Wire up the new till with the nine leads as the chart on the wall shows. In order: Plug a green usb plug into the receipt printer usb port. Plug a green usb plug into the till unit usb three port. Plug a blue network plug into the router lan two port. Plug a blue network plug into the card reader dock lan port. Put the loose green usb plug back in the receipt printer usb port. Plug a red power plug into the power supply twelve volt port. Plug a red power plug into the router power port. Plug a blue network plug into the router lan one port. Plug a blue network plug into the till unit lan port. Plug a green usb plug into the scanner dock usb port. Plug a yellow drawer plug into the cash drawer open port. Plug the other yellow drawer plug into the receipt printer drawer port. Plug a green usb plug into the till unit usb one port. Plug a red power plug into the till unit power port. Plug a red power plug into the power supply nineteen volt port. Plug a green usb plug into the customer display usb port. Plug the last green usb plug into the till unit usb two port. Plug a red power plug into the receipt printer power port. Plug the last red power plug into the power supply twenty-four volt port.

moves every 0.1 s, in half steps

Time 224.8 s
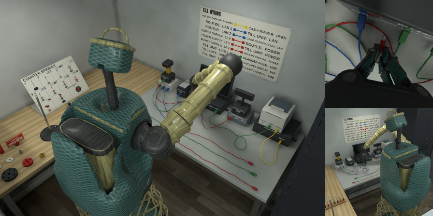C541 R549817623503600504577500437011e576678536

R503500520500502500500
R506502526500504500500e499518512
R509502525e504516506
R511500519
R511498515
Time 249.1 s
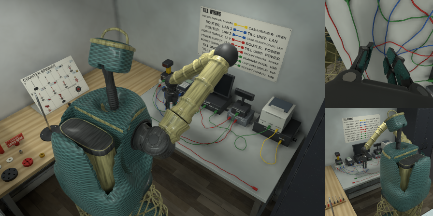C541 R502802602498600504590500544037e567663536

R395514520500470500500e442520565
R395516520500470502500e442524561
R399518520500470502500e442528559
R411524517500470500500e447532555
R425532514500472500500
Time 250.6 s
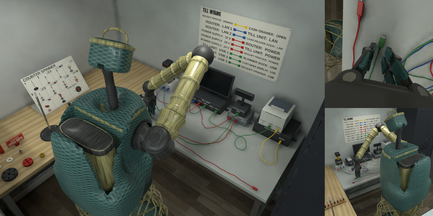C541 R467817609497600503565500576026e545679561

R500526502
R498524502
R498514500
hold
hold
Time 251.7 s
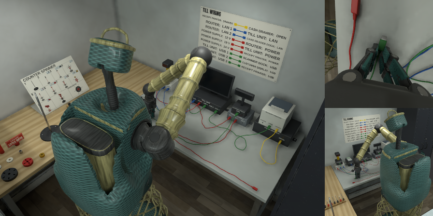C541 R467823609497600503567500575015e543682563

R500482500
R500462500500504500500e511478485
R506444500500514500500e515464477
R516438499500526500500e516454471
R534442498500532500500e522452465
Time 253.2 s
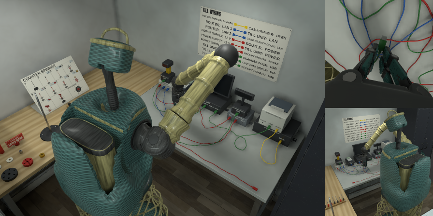C541 R519806606500600505600500502015e569664534

R596500496500536500500e543502458
R596500496500536500500e536502460
R598500496500536498500e532500460
R596500496500536498500e532502462
R594502496500536498500e530504466
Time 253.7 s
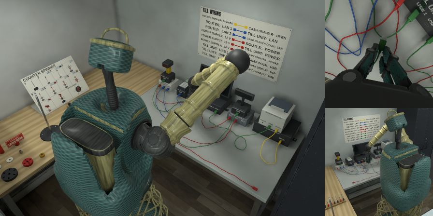C541 R543806604501600505596500471015e579665522

R590508499500536500500
R580516503500534500500
R568528510500532498500
R555536517500530498500
R539540516500526498500e503528520
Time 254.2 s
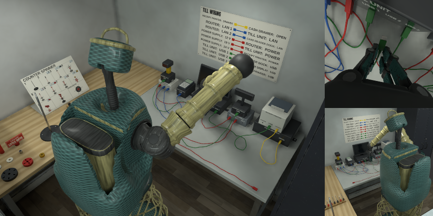C541 R564812605502600504582500442015e584669520

R525534516500520498500
R511520509
R500504504
R496500500500500500500
hold
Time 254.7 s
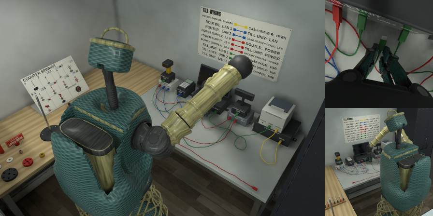C541 R567817607503600504576500435015e584673523

hold
R503500512
R507500524502502502500
R508502527
R511502521
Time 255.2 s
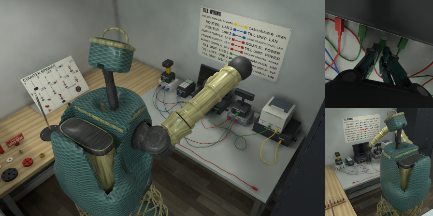C541 R569818612502600504576501435015e584675524

R511500517
R511498517
R513498517
R515500519e502510504
R511500513e502506500
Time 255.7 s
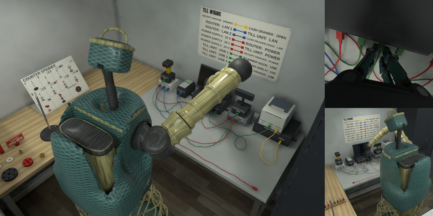C541 R571817615501600503576501435015e585678525

R502500502e498496500
Re496494500
hold
hold
hold
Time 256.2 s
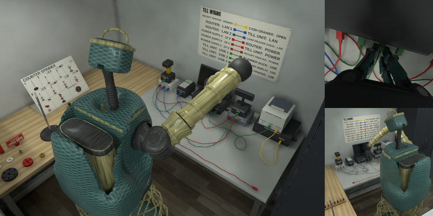C541 R571817615502600504576501435015e585678525

R502498502500500498516
hold
R500500500
hold
R498496498
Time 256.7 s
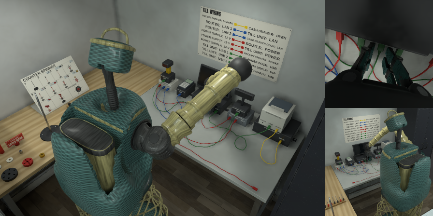C541 R571817615503600504576501435031e584677525

R496480498500502500500
R496460496500504500500e501476482
R494434494500510500500e498458474
R495414488500518500500e492442467
R495406476500526498500e489430455
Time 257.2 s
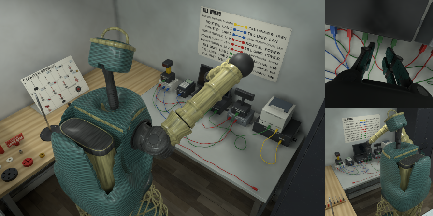C541 R570801613503600504568501427031e583668520

R500410460500530498500
R512440433498532500500
R523472409498530500500e506450432
R528496398498528500500e512462431
R530506396498528500500e510468432
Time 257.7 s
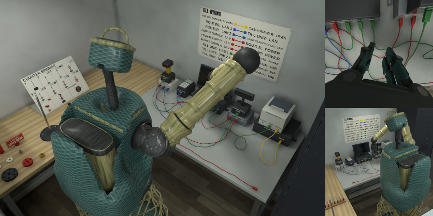C541 R575791591505600503546500411031e583652503

R528510396498526500500e508472436
R528510396498526500503e508474436
R530510396498526498500e506474438
R530510396498526498500
R530510396498526500500
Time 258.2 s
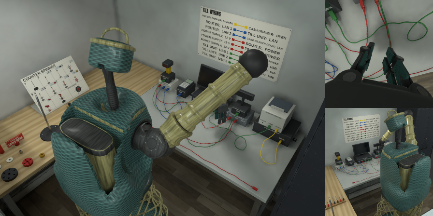C541 R583794562506600501522500403034e584645485

R528510396498526500500e500480438
R528510398498526498500e500482440
R530510398498524498500
R530510398498524498500
R528510398498526500500e493484444
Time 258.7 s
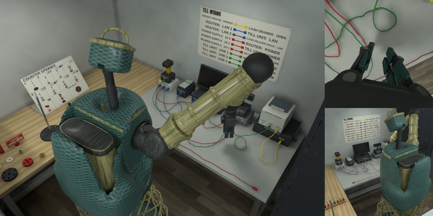C541 R590796537507600500501500400034e583639468

R528510398498526500500e496488440
R530510398498526498503e493488445
R530510398498526498500e491486449
R528510398498526498500e491488451
R530510400498526498500e491488453
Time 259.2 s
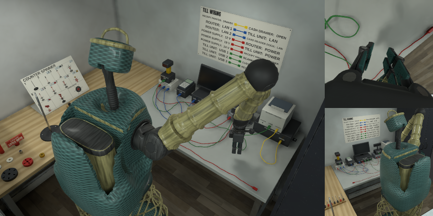C541 R599799505508600498474500403037e581636452

R530510398498526498500e491490453
R530510398498526498500e486490461
R530510398498526500500e480480493
R530510398498526500500e479478519
R530512402498526498500e487486519
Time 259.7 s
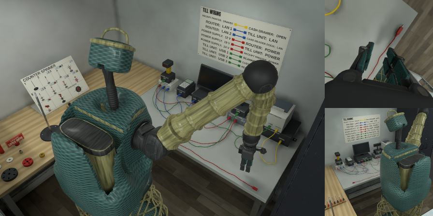C541 R606803477507600496451500413037e577633444

R527526411498528498500e505504516
R522538427498526498500e521518525
R515544455498520498500
R507538480498514498500
R500522496
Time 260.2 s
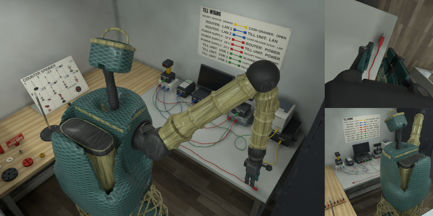C541 R611813463507600494436501423037e582637452

R498506498
R498498500500500500500
hold
R500500502
R500502502500500500491
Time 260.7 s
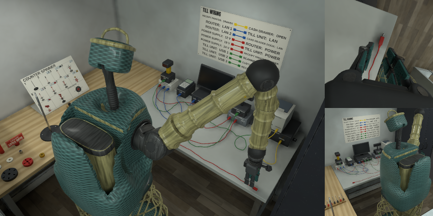C541 R611813463507600494436500423037e583638454

R500510500
R500522500500502500487
R502532500
R502532500
R502528498500500498500
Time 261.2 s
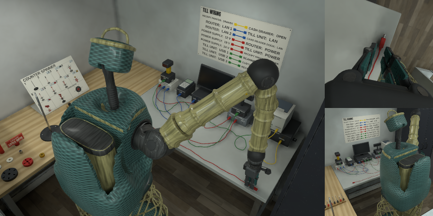C541 R611820463507600494435500424023e587643463

R500522500
R500514502
hold
R500502498500500500500
R500502500500500500490
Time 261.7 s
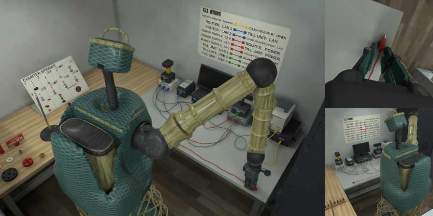C541 R611822463508600495435501424023e588646470

R500502500498500500490
R500502500498500500481
hold
hold
hold
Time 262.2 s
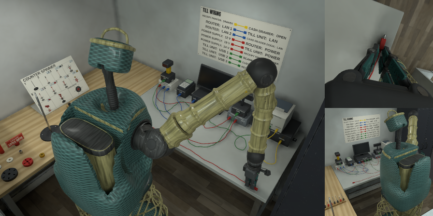C541 R611823463508600494435500424011e588646470

R498500498
hold
hold
hold
R500484500
R500464502500496500500e482468437
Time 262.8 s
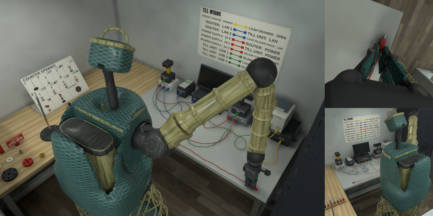C541 R611822463508600494435500424011e588645469

R500446506500484500500e474456400
R501440514500474500500e469458382
R506442526500468500500e471470386
R510450541500464500500e477480422
R515460557500464500500e486486465
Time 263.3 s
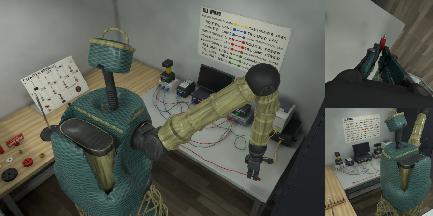C541 R613808467509600496452500412011e580635443

R516470567500464500500e497500478
R520476575500464500500e508512474
R521478577500464500500e514518475
R521480579502464500500
R521480581502464500500
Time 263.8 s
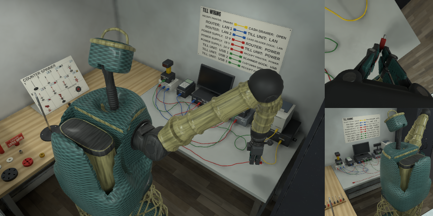C541 R619800488510600499488500401011e581638437

R519478583500464500500e523526491
R521478581500464500500e525530491
R523480580502464500500e524530497
R521480579502464500500e524530501
R519480579502464500500e526530508
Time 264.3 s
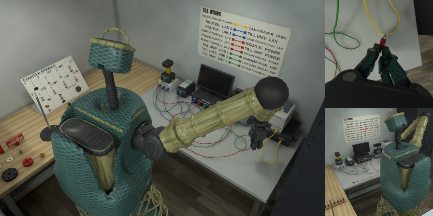C541 R625794510509600501522499402011e588646437

R519478581502464500500e525530512
R521480579502464498500e525532518
R521486577502464498500e525532522
R524496572502464500500e527534526
R524506566500466500500e528538530
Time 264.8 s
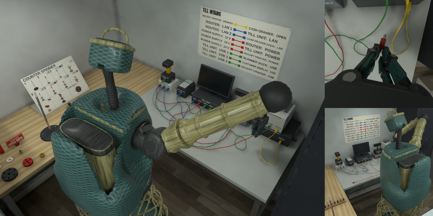C541 R631790530508600504551500414011e595655443

R526518560500466500500e530544532
R529528554502466500500e528546532
R525532544502472498500e524542528
R520528531502478498500e519534521
R511516515
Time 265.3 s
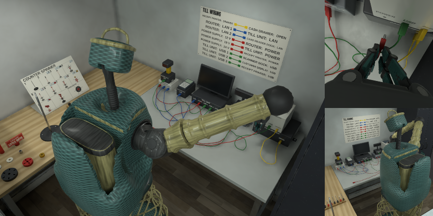C541 R639797545506600506575500434011e602666451

hold
R498498500
hold
hold
hold
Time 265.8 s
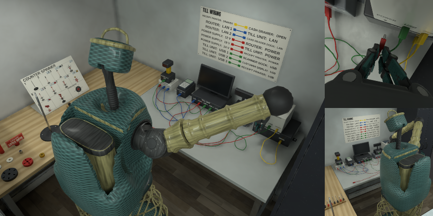C541 R639798545506600507576500435011e603666452

R501498514500498500500
R504498526498498500500
R508498529
R509498525
R511498517
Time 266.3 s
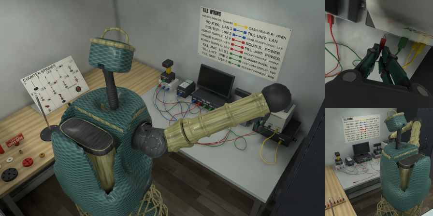C541 R641798550506600506576499435011e603667457

R511498517
R513498521
R515500521e505512514
R509500513
R504500504
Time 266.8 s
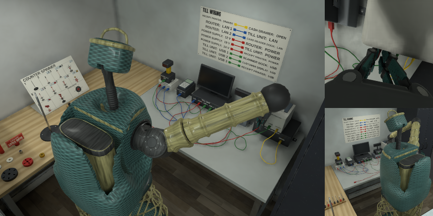C541 R643798554505600505576499435011e604669460

R500500500
hold
hold
R500500502500498500516
R500500500
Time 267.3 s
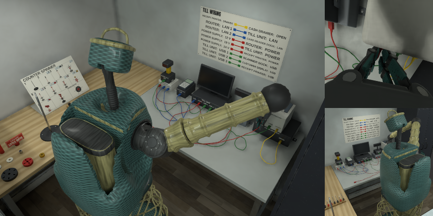C541 R643798554506600506577499436014e604669460

hold
hold
R496486498
R492470496
R476454495500494500500
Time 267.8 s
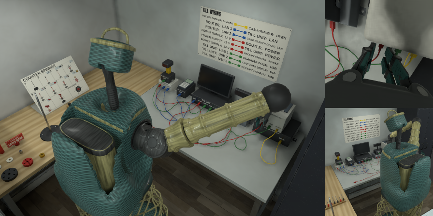C541 R643795553506600506577499436027e603667458

R452442497500482500500e486470467
R426452504498476500500e483470475
R403478514498474500500e484472501
R392500524498476500500e485476521
R392508526498476500500e486478529
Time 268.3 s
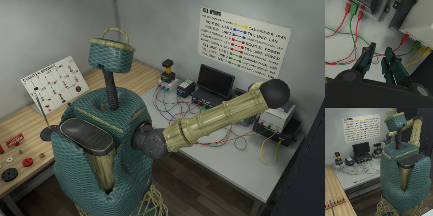C541 R622787556505600506588498452027e599659456

R392510524500476502503e486480535
R390510523500476502500e486480541
R390510525500478502500e485484545
R390510529500478502500e483486551
R392510528500476502500e481486555
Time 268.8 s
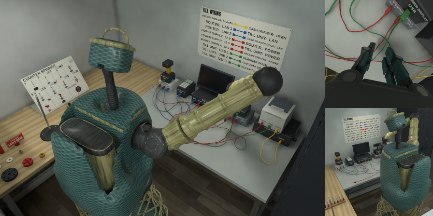C541 R593790564504600507596498473030e594653468

R392510526500476500500e478486559
R392510526500478500500e478488561
R390510525500478502500
R392510526500476502503
R392510526500476502500e470492570
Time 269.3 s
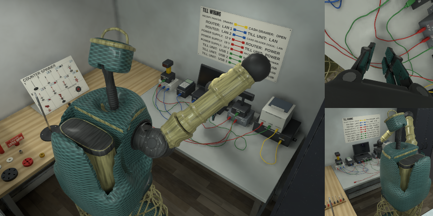C541 R563793571502600507600498495033e586649487

R392512526500476502500e470498572
R394512526500478502500e464498574
R392510526500478502500e460498574
R392510528500476502500e455500575
R392510526500476502500e453502575
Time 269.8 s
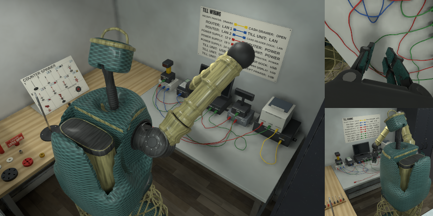C541 R534796579500600506599499517033e575647508

R392510526500478500500e451506575
R394510526500478500500e447506575
R394510528500476502500e446508571
R392512528500476502503e444512571
R394512526500478502500e442516569
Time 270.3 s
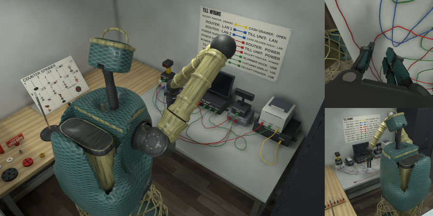C541 R504799587499600505592499538034e560649529

R394510526500478502500e442516565
R394510528500476502500e440520563
R394510528500476500500e438522562
R394510528500478500500e438526560
R392512526500478502500e439528556
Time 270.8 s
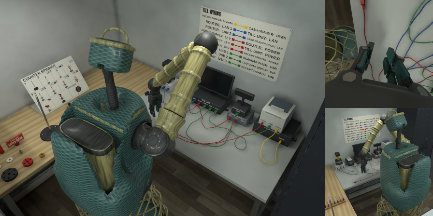C541 R475802595498600504582499557036e543654547

R392514526500476502500e437532554
R400520524500476502503e439536552
R412532523500476502503e443542551
R435540516500478500500e455542543
R463544510502484500500
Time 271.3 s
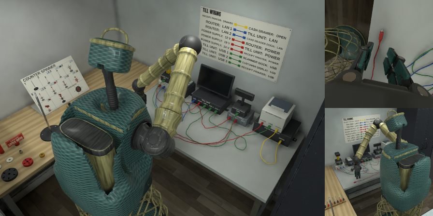C541 R450809601497600502568500574039e527665562

R486534505502490502500
R498516500
hold
hold
hold
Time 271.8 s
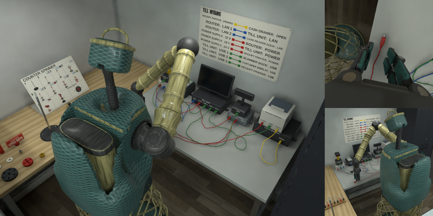C541 R448814601496600503564500577039e525668564

R500512504500498500489
R500524506500498498483
R500532506500498498500
R500532506500498500496
R500528502e497522512
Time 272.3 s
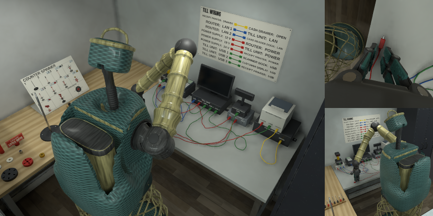C541 R448820603497600503563500578021e523672567

R502524500e495516510
R500516500e494508506
Re496504502
R498502500502500500490
R498502500500500500479
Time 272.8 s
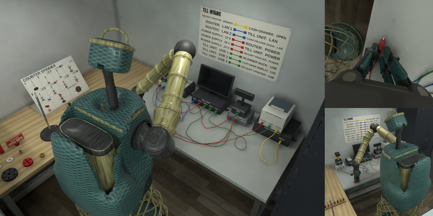C541 R448823603497600503563500578012e522674568

R500500500500500500500
hold
hold
hold
R498480500
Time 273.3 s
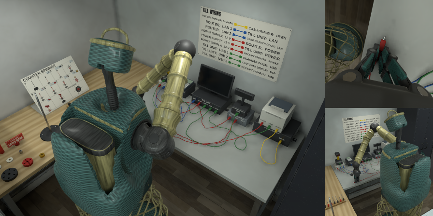C541 R448823603497600503563500578011e522674568

R500458500500504500500e515476485
R506432498500512500500e524458473
R516416497500520500500e530444462
R543420491500524500500e543440450
R571436482498528500500e559446443
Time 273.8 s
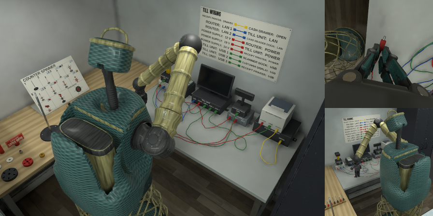C541 R455804601497600504574499567011e529661559

R594460478498528500500e568458442
R606482476500526500500e567470446
R608492474500524500500e567476446
R606492474498524500500e563478446
R606492474498522498500e561480444
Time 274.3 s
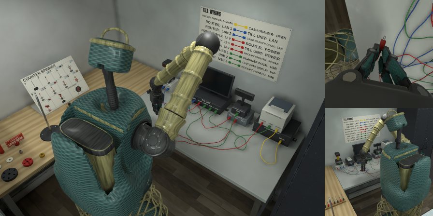C541 R483799594497600504588500547011e547653543

R606492474500522498500e562482442
R608492474500524500500e562484438
R608492474500524500500e560486435
R606490476498524498500e558490433
R604492476498524498500e554494435
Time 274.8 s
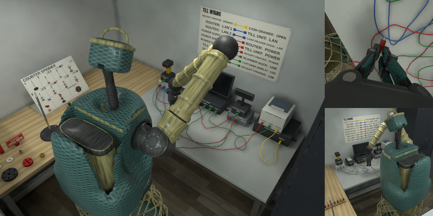C541 R510797587498600505596500529011e564649525

R606492476500524498500e552494433
R606490476500522498500e552496429
R606492474498522498500e550500429
R606492476498524498500e546502431
R605490478500524500500
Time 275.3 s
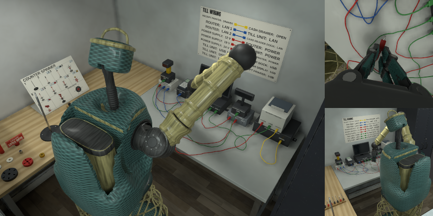C541 R542795579500600505600500505011e579649505

R606492476500524500500
R606492474500524498500e536506432
R606492476500524498500e534508434
R606492476500522498500e532510436
R607492478498522498500e530512440
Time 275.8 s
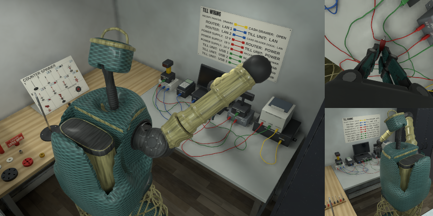C541 R571793572501600505598500483011e589651485

R605490478498524498500e526514441
R606492476500524498500e523514445
R606492476500524498500e521514449
R605496478500524498500e519516457
R597512484500526498500e517522477
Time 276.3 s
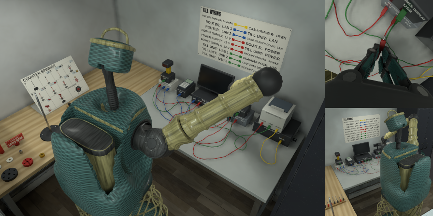C541 R598791565502600504593500463011e596656470

R585530491500526498500e516526499
R562552500500524498500e515530523
R540566506500522498500e512532539
R523574511500520498500
R513574513500518498500
